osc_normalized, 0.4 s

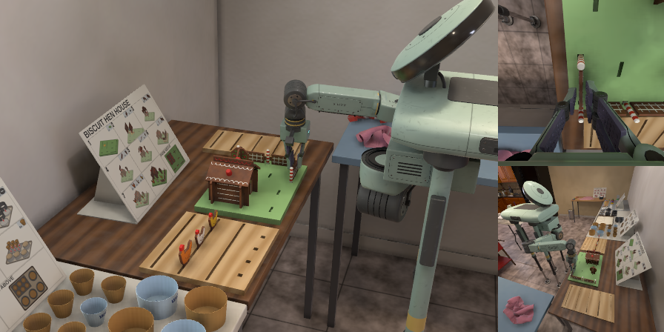R 543 -332 66, 1 -17 -98, 100 3 0, 16. Base. Camera 116 1370 926, 29 -85 -45, -95 -33 1

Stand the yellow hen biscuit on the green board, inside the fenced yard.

[0.049, 0.134, 0.539, 0.000, -0.006, 0.001, 0.63, 0.000, 0.000, 0.000]
